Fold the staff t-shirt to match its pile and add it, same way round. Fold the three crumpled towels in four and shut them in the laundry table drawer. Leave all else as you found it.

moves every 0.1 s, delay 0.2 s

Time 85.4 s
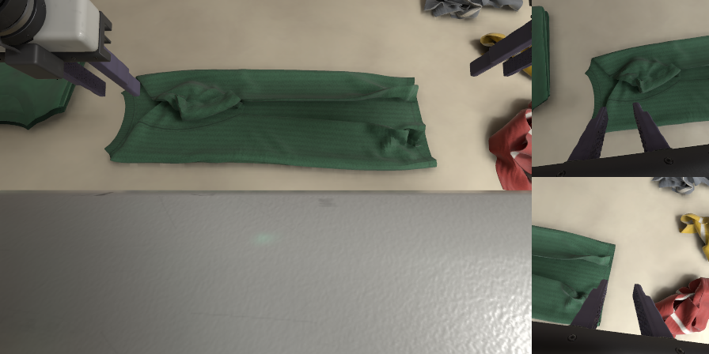C566 R595580336500594534600500500045e627555257 L440580326500594535600500500045e373511268 E500566

B532500500
B543500500
B545500500
B537500500
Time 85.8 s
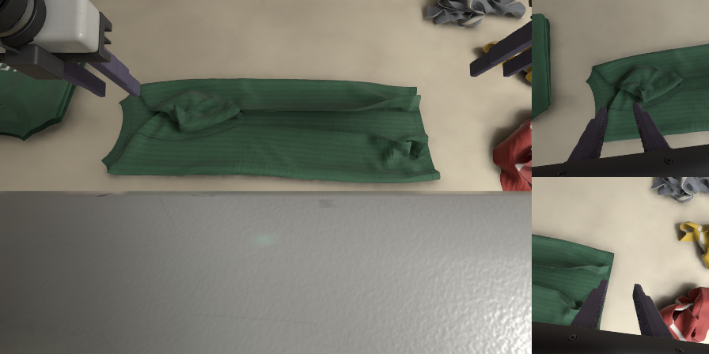C566 R595580336500594534600500500045e627555257 L440580326500594535600500500045e373511268 E500566

B521500500
hold
hold
hold
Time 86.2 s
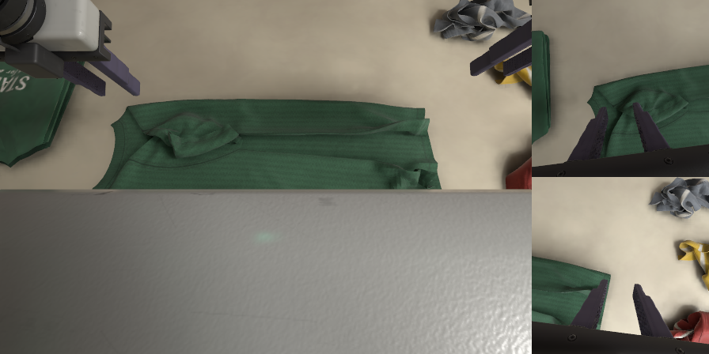C566 R595580336500594534600500500045e627555256 L440580326500594534600500500045e373511268 E500566

hold
hold
hold
R490503497498507501497e498499506 L498503498499506503500
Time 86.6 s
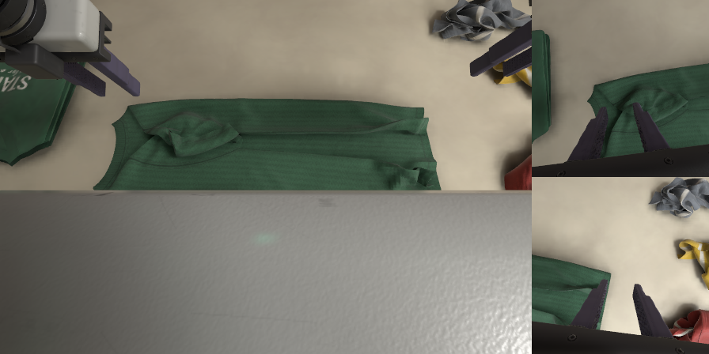C566 R595580336500594534600500500045e627555257 L440580326500594535600500500045e373511268 E500566

R481507494496514502500e495499513 L496507497499513505500
R477508494496516502500e493499516 L494509496498515506500
R476508493496516502500e492498517 L494509496498515506500
R477509493496516502497e492499516 L495509496498515506500
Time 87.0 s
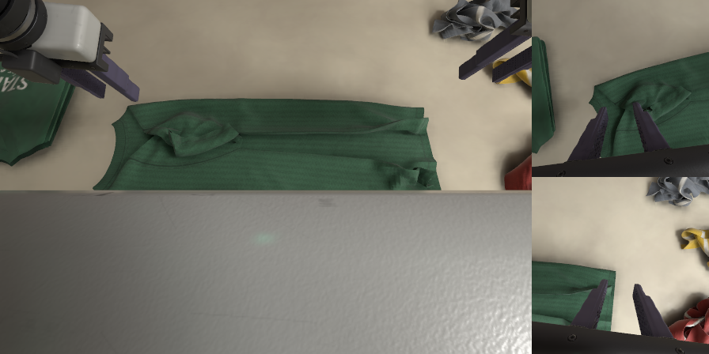C566 R589582334503595531599501486042e626554259 L439582325500594534599505487045e373512268 E500566

R477509493496516502500e491500516 L495509496498515506500
R477509493495516503497e490499517 L494508496499515506500
R477508493495516503500e490498517 L494508496499514506500
R477508492496516502497e490498516 L495508496498514506500
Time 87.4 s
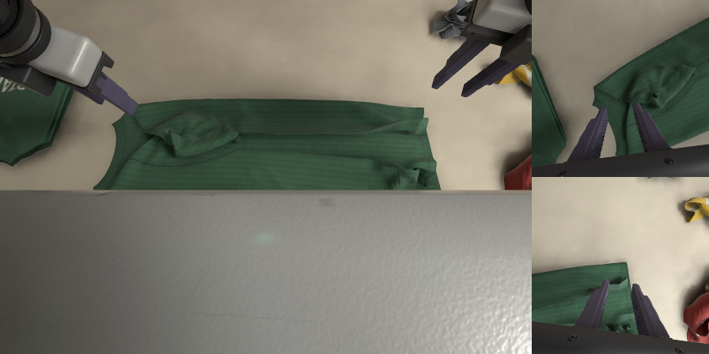C566 R578587331507597522591503459036e621554269 L436587323498595531591514462045e371514267 E500566

R477508492496516502500e490498515 L495508497498515507500
R477509493496516503497e489498515 L495508497499515507500
R477508493495516503500e489498515 L495509496498515506500
R476508492495516502497e489497515 L494509496498515506500
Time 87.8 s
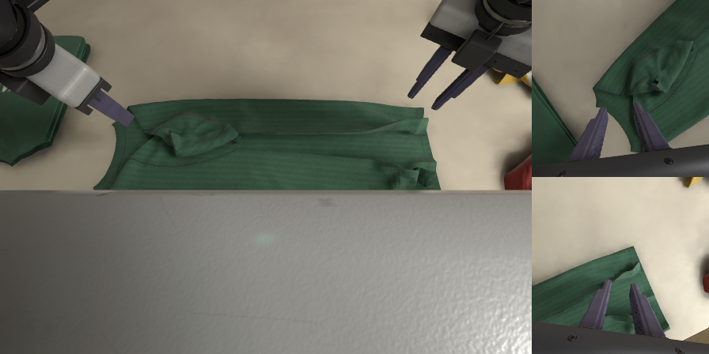C566 R568590328509599514578502438030e616553276 L434590322495595530578522442045e371514267 E500566

R477508493496515502500e490496513 L494508497498514506500
R480509495498514503497e492497509 L495508498496513507500
R483510497499514503500e495496506 L496509499493512508500
R485510498499513502497e496495506 L496510501491512509500
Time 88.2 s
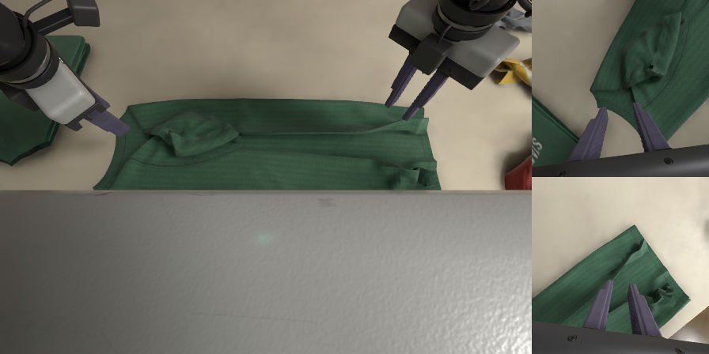C566 R558594325508599506562500421024e612552282 L431594321492596527562526425045e372515267 E500566

R485509498499513502500e497494506 L496510501491511509500
R485510498499513503500e497495505 L495509500492511509500
R485509498500513502500e497495505 L495509500492512508500
R485509497500512502500e495494506 L495509501492512508500
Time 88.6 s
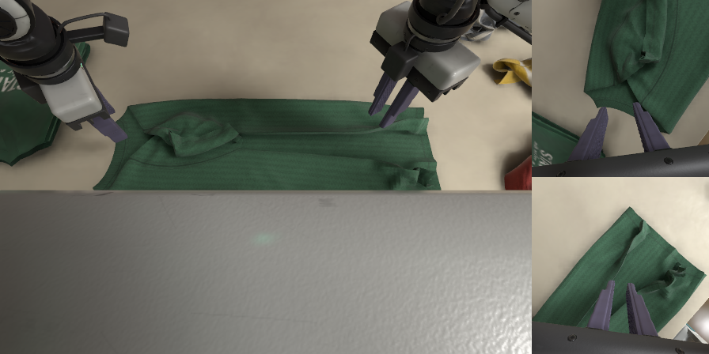C566 R551598324506600503544501410021e610549285 L429598321483597516544522413045e377513275 E500566

R484510498499512502500e495495506 L495509502492511509500
R485510498499513503500e494500505 L495509501491511509500
R485510498499513503500 L495509501491512509500
R485510498499513502500 L495508502492512509500
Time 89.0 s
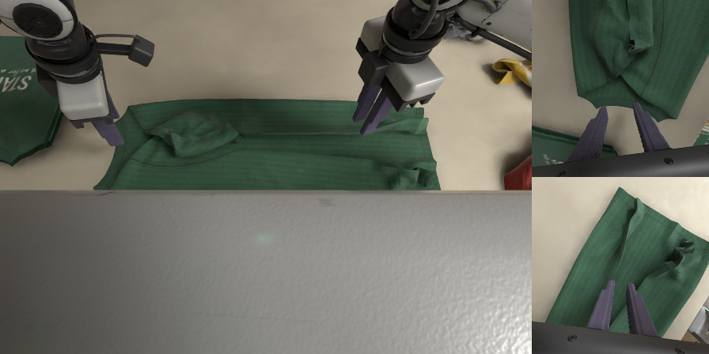C566 R544603323504600502526501403021e607548287 L427602321472596507525514404045e383512283 E500566

R484509498500513502500 L495508501492511509500
R485509498500513502500 L495509501492511508500
R486510498499511502500 L495509502492511508500
R491513499500507501500 L497512502496507505500
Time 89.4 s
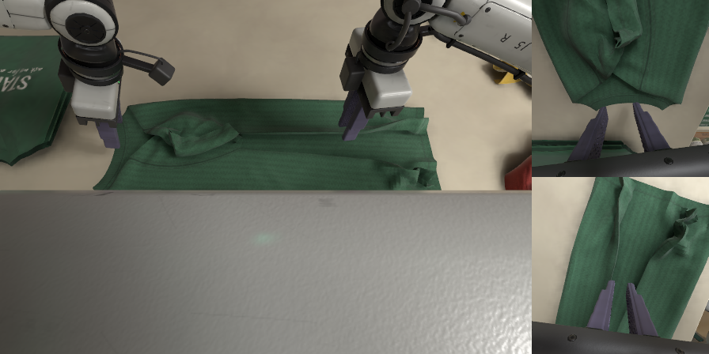C566 R538606322501600501508500400021e605550289 L425606322461592502508505400045e389513288 E500566

R497516500 L499515500
R500517499 L499517500500500500500
R501515500 L500516500
R500509500 L501510500
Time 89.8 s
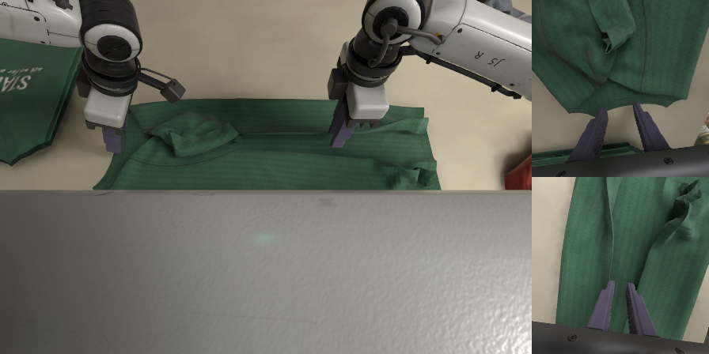C566 R535613322500600500499500400021e602555289 L424612322456590500499500400045e394517293 E500566

R500503500
hold
hold
hold
hold
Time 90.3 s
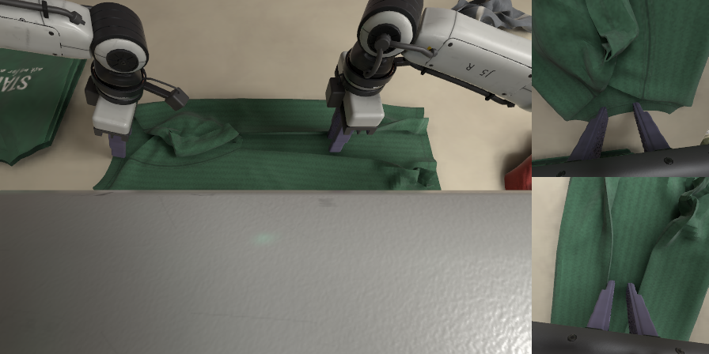C566 R535616322500600500499500400021e602556288 L424615322456590500499500400045e394518294 E500566

hold
R500501500 L499501500
R500502500 L499502500
R500502500 L498503500
L498503500
R500501500 L499503500
R500502500 L499503500
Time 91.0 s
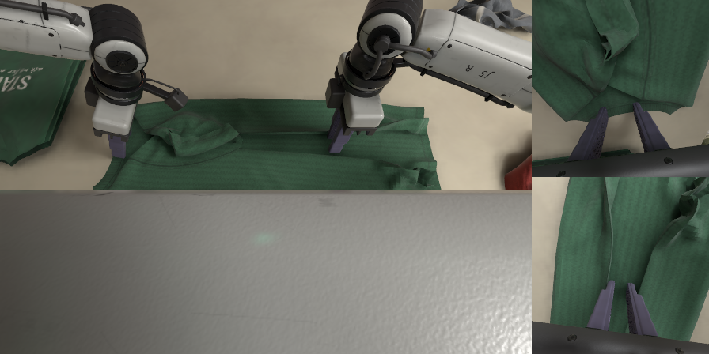C566 R535616322500600500499500400021e602556288 L423616322456590500499500400045e394518293 E500566

L499503500
R500501500 L498503500
hold
hold
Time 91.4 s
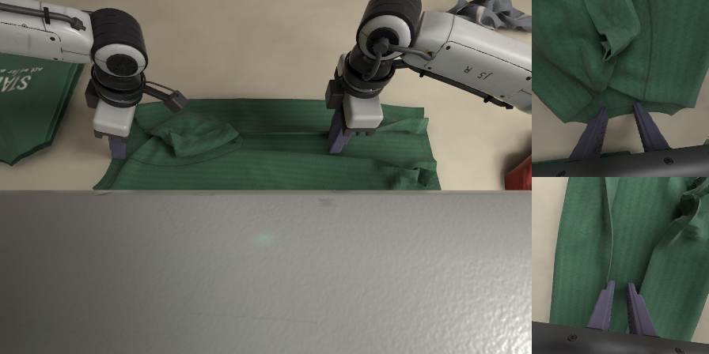C566 R535617322500600500499500400021e602556288 L423617322456590500499500400045e394519293 E500566

hold
R500501500
R500503500499500500500 L499503499
R500503500
R499502500500500500497 L498504499
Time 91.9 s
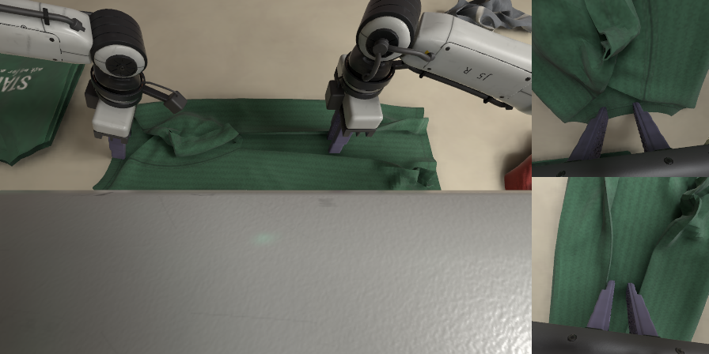C566 R535618322500600500499500400021e602556288 L423617322456590501499500400045e394519293 E500566

hold
R500502500
R500502497500502500509 L499504504499502500500
R501502491500505500500 L500504513499505500500
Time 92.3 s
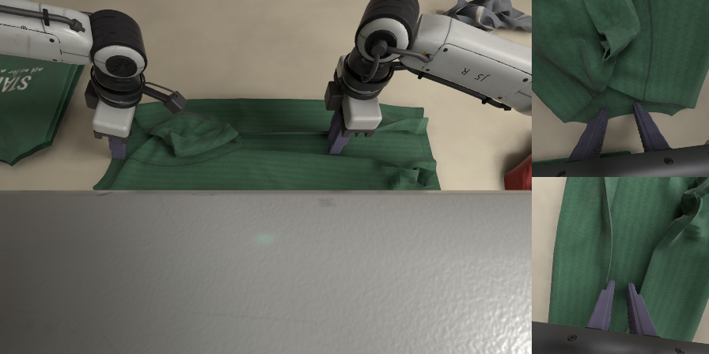C566 R535618322500600500499500400021e602556288 L423617323456590501499500400045e394519293 E500566

R501503487499508500500 L502504520500508500500
R501503485499510500500 L503504522500510500500
R500503485499510500500 L504504522499510500500
R500503485499509499500 L505504523499509500500
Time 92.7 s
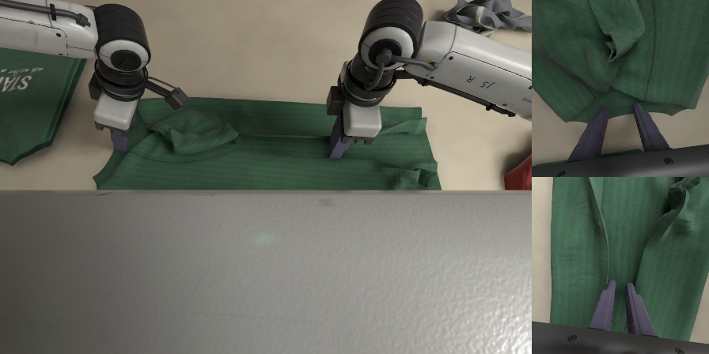C566 R535618317500600500489500401020e604557286 L423617330456590505489500401045e396519295 E500566

R499503485499509499500 L506504523500509499500
R499503485499510500500 L506504522500510499500
R498504484499510500500 L506504521499510500500
R497503484499509500500 L508504522499510500500
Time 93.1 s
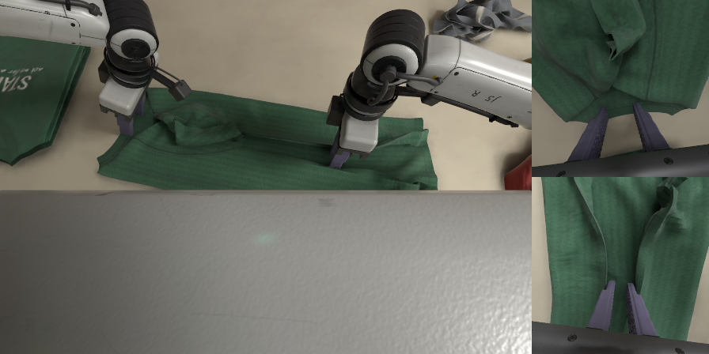C566 R535618311500600500475500403020e605559285 L426617339457590511475500403044e399520297 E500566

R496503485499509500500 L509504522500510499500
R496504486499509500500 L509504521500510499500
R495504485499509500500 L509504520499510500500
R494503485499510500500 L510504520499510500500
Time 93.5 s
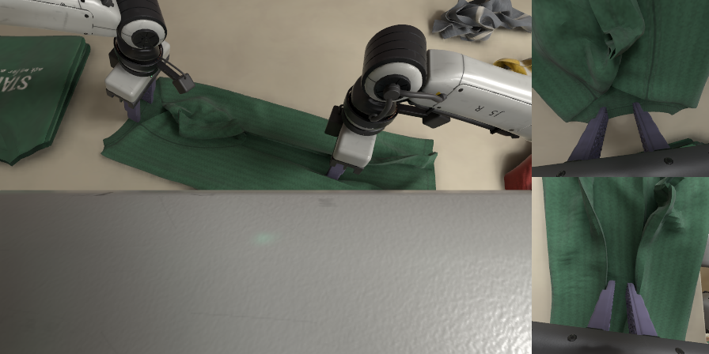C566 R534618306500600501463500407020e605560284 L429617347459590516463500407044e402521299 E500566

R493503486499510500500 L511504521500510500500
R493504486499509500500 L511504521500509500500
R495504489499507500500 L509504515499507500500
L505504507499504499500
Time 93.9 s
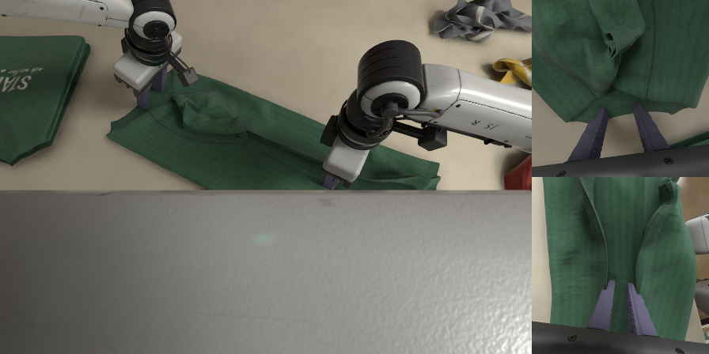C566 R531618300500600501449500414020e603563284 L434617357461589523449500414044e407522301 E500566

hold
hold
hold
hold
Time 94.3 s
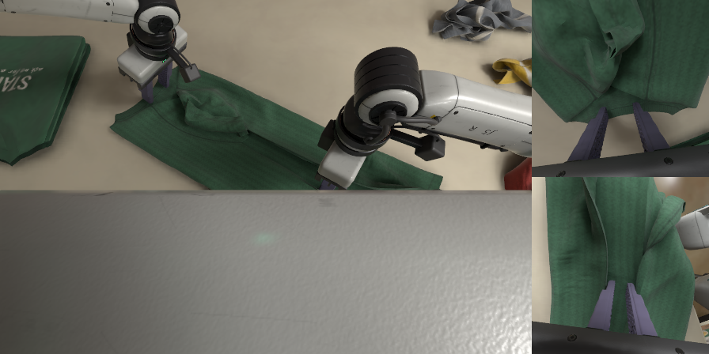C566 R530618299500600500446500416020e603563284 L435617359463590524446500416044e407522302 E500566

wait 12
R499503498499501500500 L501504500
R496503494499504499500 L506504506499504500500
R493503489499507499500 L511505513499507500500
R492503488499508500500 L513505516499509500500
R492503489499508500500 L513505516499509500500
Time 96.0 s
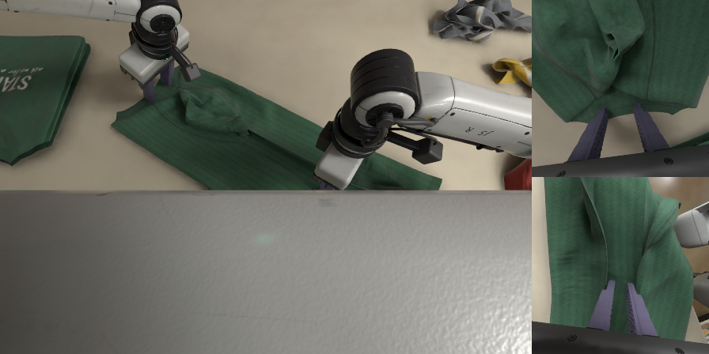C566 R529618297501600500442500419020e601565285 L437617362464590525442500418044e409523303 E500566

R491503489499508500500 L513505515500509500500
R491503490499508500500 L513504515500509500500
R491503490499508500500 L514504515499509500500
R490503491499508500500 L515504515499508500500
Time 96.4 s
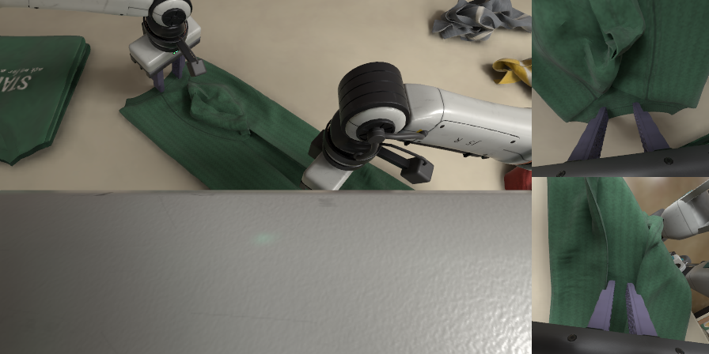C566 R525618292500600500432500426020e598567285 L442617369467590530432500427044e413524304 E500566

R489503491500509500500 L515505514499508499500
R489502492500509500500 L515505514499509499500
R489503492499508500500 L515504513499509500500
R489503492499508500500 L516504512500509500500
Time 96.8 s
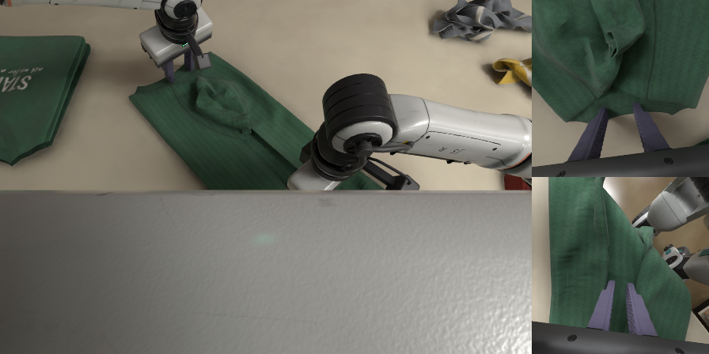C566 R521618289501600500423500436020e593570286 L448617375472590533424500435044e417526306 E500566

R489503492499508500500 L516504512500509500500
R488503493500508500500 L517504512499509500500
R488503494500509500500 L517504512499508500500
R488503494499509500500 L517504512500508500500
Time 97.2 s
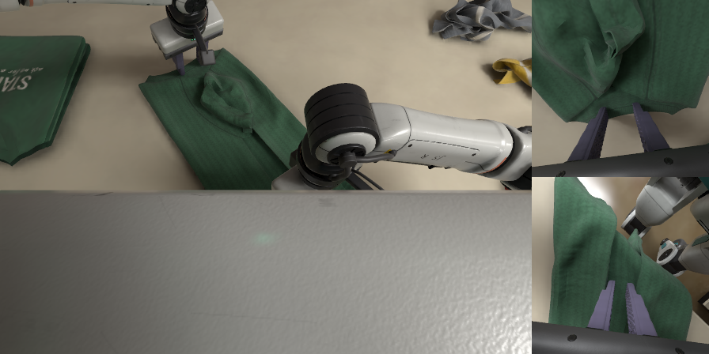C566 R516618286501600500416500445020e587573287 L455617381476590537416500446044e422528307 E500566

R487503495499508501500 L517504511500509500500
R487503496500508501500 L518504510500509500500
R487503496500509500500 L518504510499509500500
R486503496500509500500 L518504509499509500500
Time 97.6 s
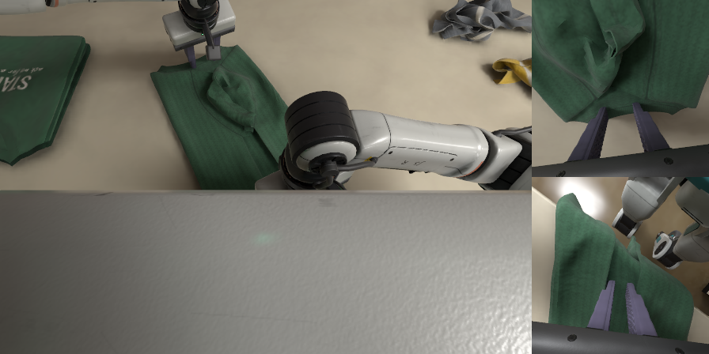C566 R511618284500600500410500456020e582575288 L462617385481590540410500456044e427530308 E500566

R486502497499508500500 L518504508500508500500
R486502497499508500500 L519504508500508500500
R486502498500509500500 L519504508499509500500
R486502499500509500500 L519504507499509500500
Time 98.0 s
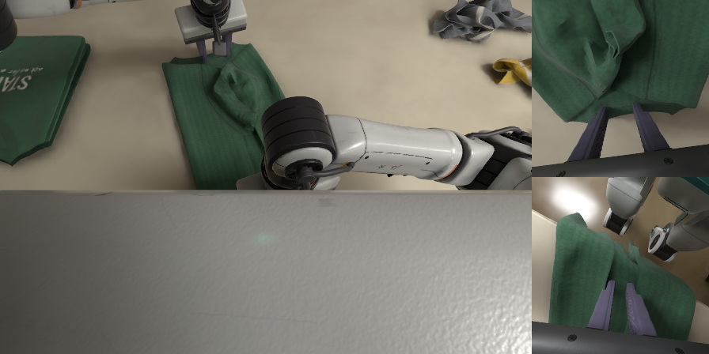C566 R505618282501600499405500468020e575577288 L469617389486590542405500468044e432532308 E500566

R486502499500508501500 L519504507500509500500
R485502499500508501500 L520504506500509500500
R485502500500508500500 L520503505500509500500
R485502501500508500500 L519504505499508500500
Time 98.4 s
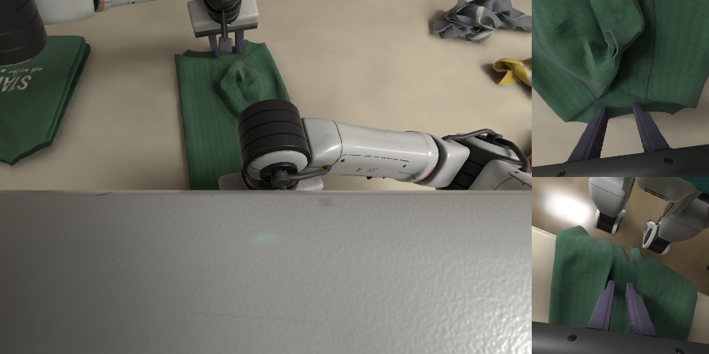C566 R499618282500600499402500480020e568579289 L477617393491590543402500481044e437534308 E500566

R486502501500509500500 L519504505499508500500
R486502501500509500500 L520503504500509500500
R485502502500508500500 L520503503500509500500
R485502503500508501500 L519504503500508500500
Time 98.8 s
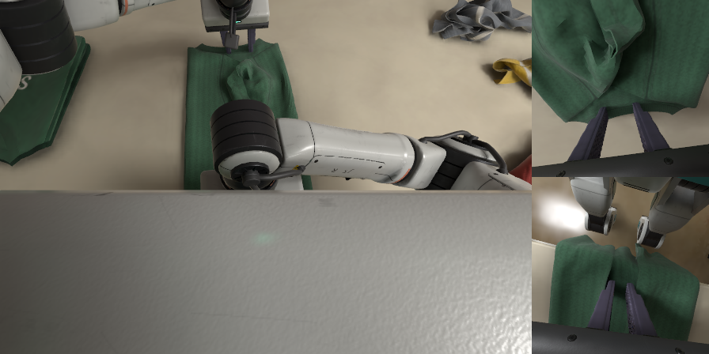C566 R493618282501600499400501493020e562580288 L485617395497590544400500493044e443537308 E500566

R490502503500506501500 L513504502500505500500
hold
hold
hold
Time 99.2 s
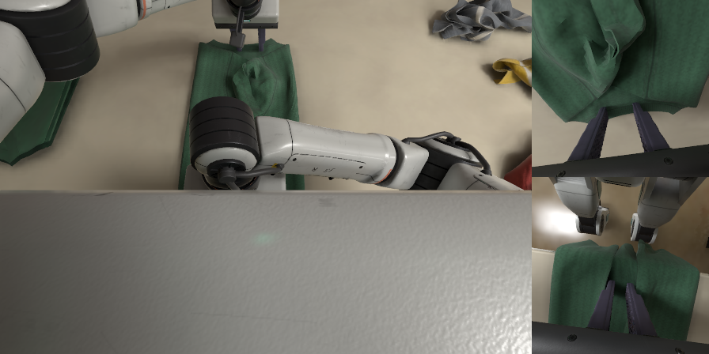C566 R489618283500600499400500501020e558580288 L490617396500590544400500500044e447538307 E500566

hold
hold
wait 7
R502492503500500500497e503490508 L498492497497497500540
R505482505e505481515 L496481495495493500540
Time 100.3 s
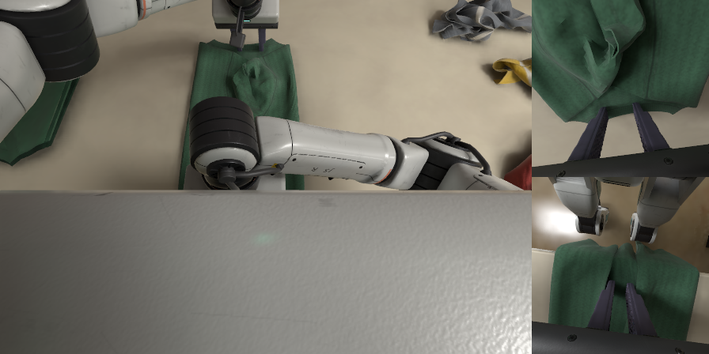C566 R489618283500600499400500501020e558580288 L490617396500590544400500500044e447538307 E500566

R506477506501500500500e505478517 L494474495495491500540
R507477507e506478516 L494475494495490499540
R507485514500500500497e511478514 L493484491494488497540
R508494520500500500500e516478512 L493495488494486496540
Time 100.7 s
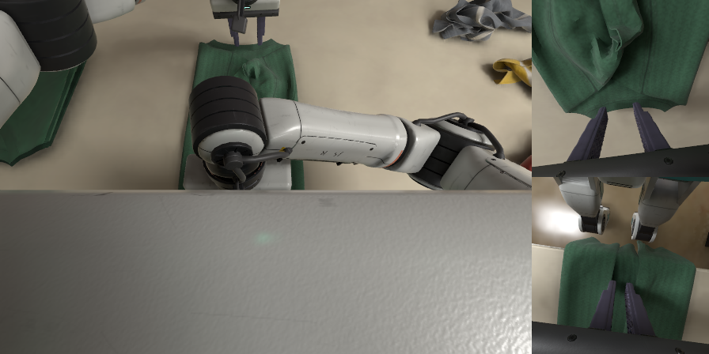C566 R491610284500600500400500500017e560571295 L488609394496592538401500490066e448532308 E500566

R509498523500500500497e518479511 L493500486494485496533
R509499524e517480509 L493500486494485496500
R508498523500500500497e516478508 L493499486493485495500
R508498523e515478507 L493499486493485495500
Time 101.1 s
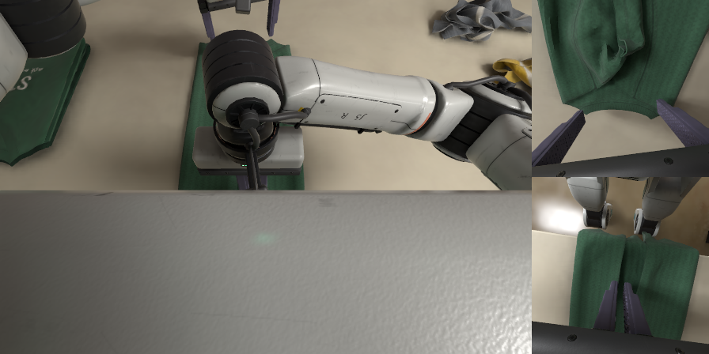C566 R495607293500600500400500501011e567562300 L485606388495596529405504469128e446531308 E500566

R509498523500500500497e515479506 L493500485494485495500
R509498523e514480505 L493500485494485495500
R508498524e511485503 L494499485493485495500
R509499524 L494499486493485496500
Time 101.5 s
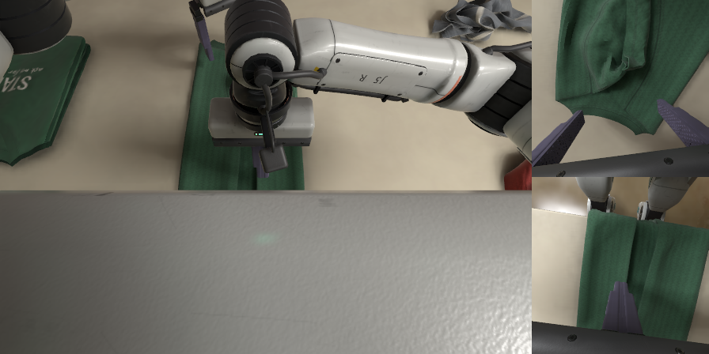C566 R499606303500600500400500500000e573552302 L482606382497598518415507447128e441530308 E500566

R509499523 L494499486494485496500
R509498523 L494499486494485495500
R508498523 L494499486493485495500
R508498523 L494499485493485495500
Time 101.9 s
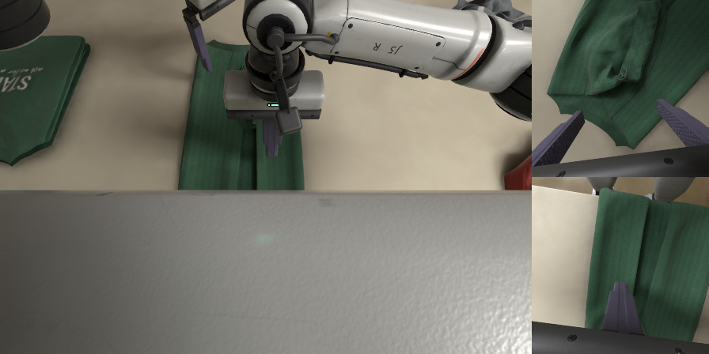C566 R503606314500600500400500500000e577549302 L479605376501600509431507428128e436530308 E500566

R509498523 L495499486494485495500
R509498523 L494499486494485495500
R509498524 L494499486493485495500e484498498
R508499524 L495499486493485495500
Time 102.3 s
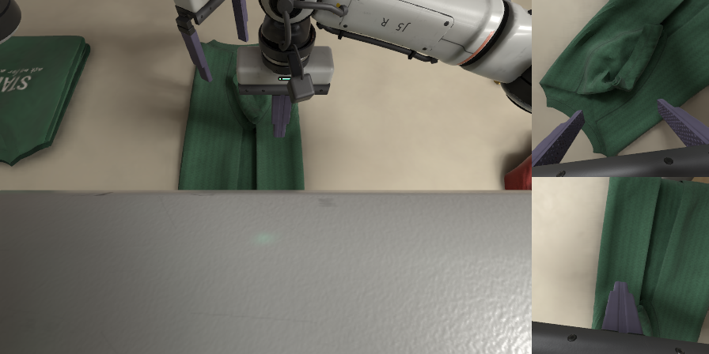C566 R507605324500600500400500500000e578547303 L477604370507600500450504414128e428531308 E500566

R505502524 L497502487496486496500
R502505524 L498507487498488496500
R500507525 L498508488499489496500
R500507526 L498508489499489496500
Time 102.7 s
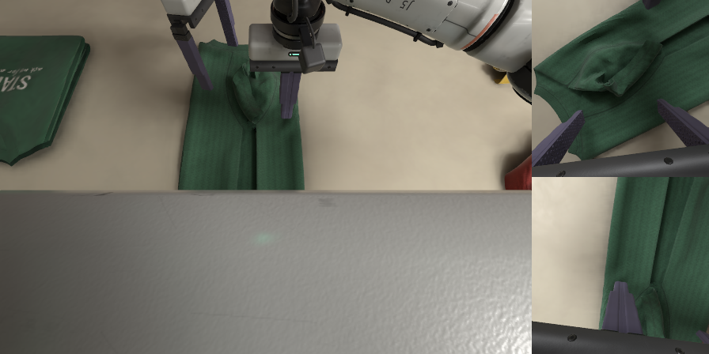C566 R510605335500600500400500500000e577546303 L475605364515599495470500405128e420531306 E500566

R500507525 L498508489499489496500
R501507525 L498508488499489496500
R501507525 L499508488499489496500
R500507524 L499508489499490496500
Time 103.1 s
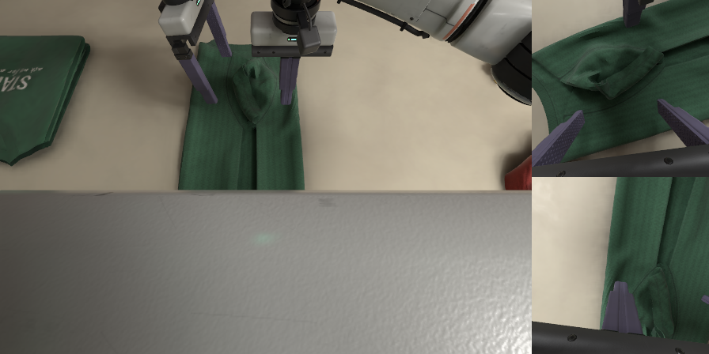C566 R510608346500600499400500500000e572545304 L474608359522598497487500401128e410533303 E500566

R500508515 L499508493499494498500
R500509505 L499508498
R500510500 L500508500500500500500
R500510500 L500508500
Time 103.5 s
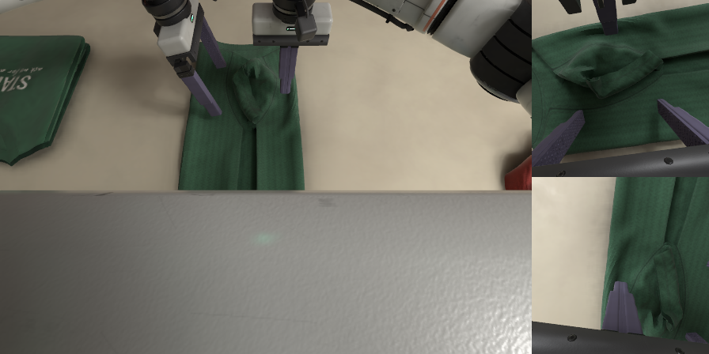C566 R510611354500600500400500500000e567546305 L473612355526597499499499400128e406535301 E500566

R500510500 L500508500
R500509500 L500508500
R500506500
L500501500
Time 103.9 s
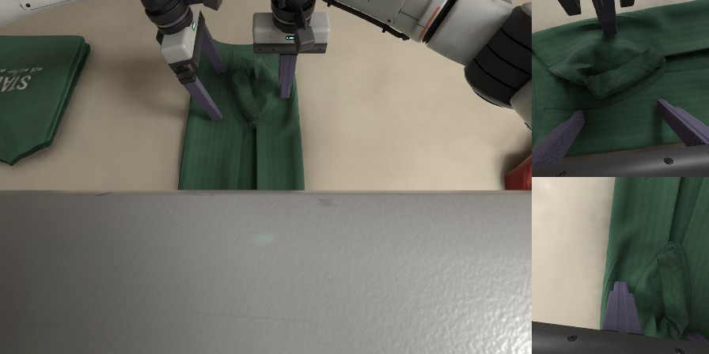C566 R510616354500600500400500500000e567548305 L473615355526597499499499400128e406537301 E500566

hold
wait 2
L500501500
R500501500 L500502500
R500502500 L501502500
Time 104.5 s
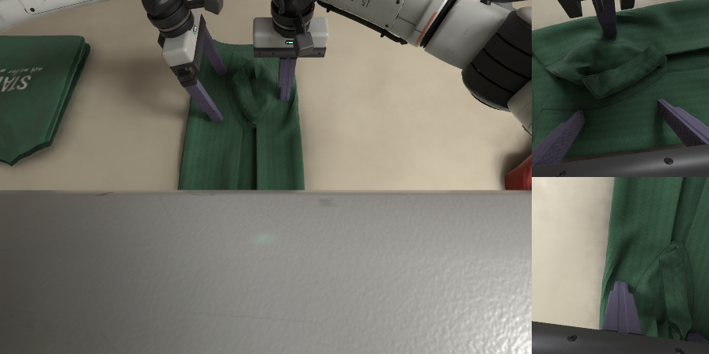C566 R510617354500600500400500500000e567548305 L473616355526597499499499400128e406537301 E500566

R500503500 L501502500
L501503500
hold
R500502500
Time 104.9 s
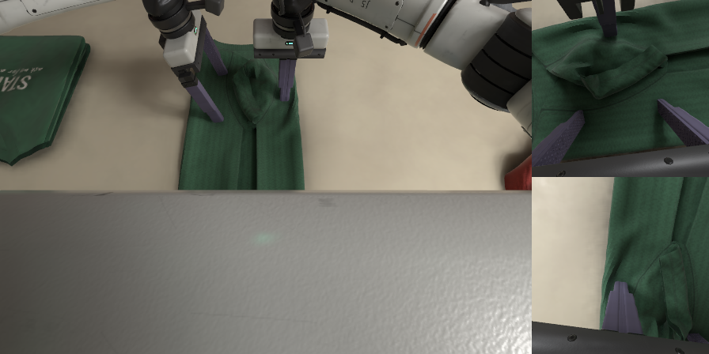C566 R510617354500600500400500501000e567548305 L474617355526597500499500400128e406537301 E500566

hold
R500502500
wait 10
R499503500
hold
L500503500
hold
R500503499 L498503500
R501503499 L495503500
R501503500 L493503500
R502503500 L491504500
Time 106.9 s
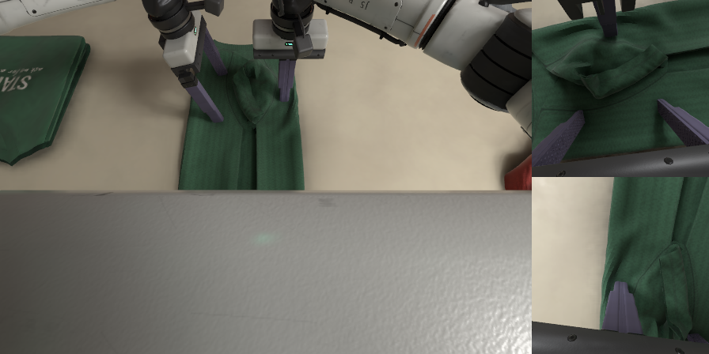C566 R510617354500600501400500500000e567548305 L473617355526597500499500400128e406537301 E500566

R502503500499500500500 L491505500
R502503500 L491505500
R503503500 L490506499
L489506499
